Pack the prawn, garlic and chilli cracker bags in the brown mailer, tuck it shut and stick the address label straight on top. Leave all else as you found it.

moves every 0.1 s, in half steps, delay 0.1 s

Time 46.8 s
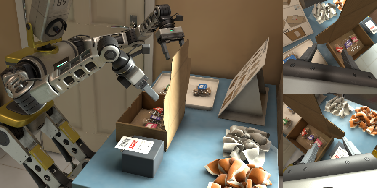C525 R508618507557577529545500411076e415614491 L538618598529576442411500455076e492619678

hold
hold
hold
hold
R536498486 L539498483
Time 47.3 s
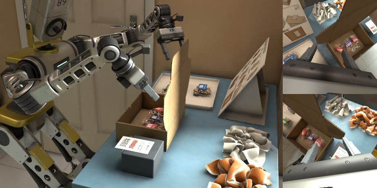C525 R508618507557577529545500411076e415614491 L538618598529577442411500455076e492619679

R567500475500502500500 L572500466500502500500
R568520490 L561520454
R548536513 L531536455
R537542522 L515542459
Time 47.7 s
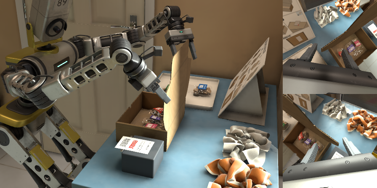C525 R519620505557577529544501410076e425613498 L549620591528577442410499456076e494618667

R534542519 L513542464
R520526511 L506526481
R501508504498500499490 L497508495500500500490
R487498500 L491500508
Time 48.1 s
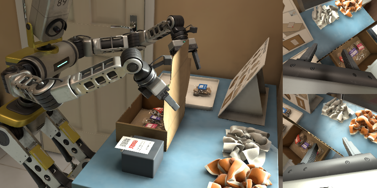C525 R524627509558577529544500410076e427616499 L551627585528577442410499456073e494620665

R481500500500500500475 L484500512500500500480
R478500503 L479500512
R476498509500500500470 L474500509500500500470
R475498511 L473500506
